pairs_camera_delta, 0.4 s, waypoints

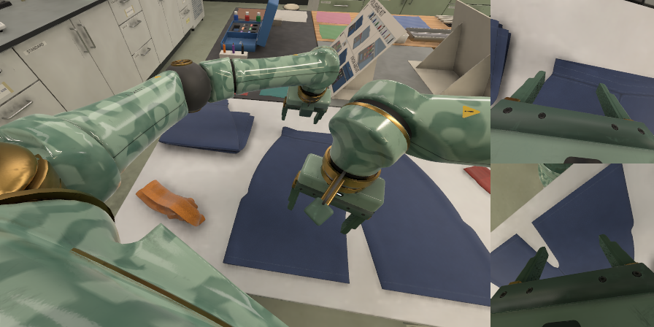R 137 95 372, -2 66 75, -89 -36 29, 91. L 175 -147 634, 5 31 95, 99 14 -9, 91. Base. Head 35 52. Camera 1327, 0 -61 -79

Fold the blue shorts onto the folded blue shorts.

R: position x=-68 y=+19 z=+19 rotation rx=-3.0 ry=-5.6 rz=-4.5 grip=-12 | L: position x=-1 y=+6 z=+8 grip=-12 | base forward=+0 left=+0 turn_left=+0.0
